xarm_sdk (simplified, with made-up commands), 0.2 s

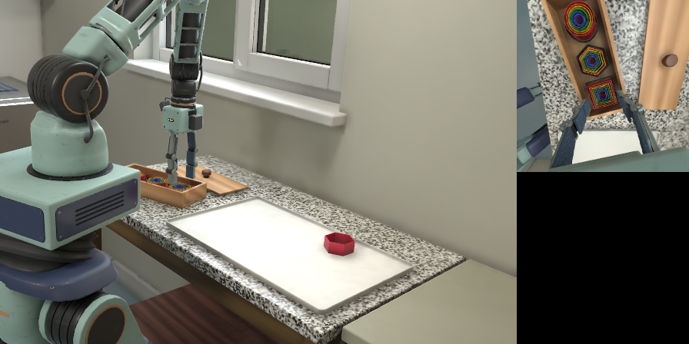R 492 77 74, 0 0 -100, 100 -6 0, 62. Base. Camera -702 -750 557, 85 43 -31, 47 -88 6
arm.set_servo_cartesian([491.8, 77.2, 73.8, -180.0, 0.1, 86.3])
arm.set_gripper_position(384)
base.move(0.0, 0.0, 0.0)

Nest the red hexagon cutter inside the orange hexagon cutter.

arm.set_servo_cartesian([487.8, 37.2, 88.8, -180.0, 0.1, 81.3])
arm.set_gripper_position(440)
base.move(-0.1, 0.0, 0.0)
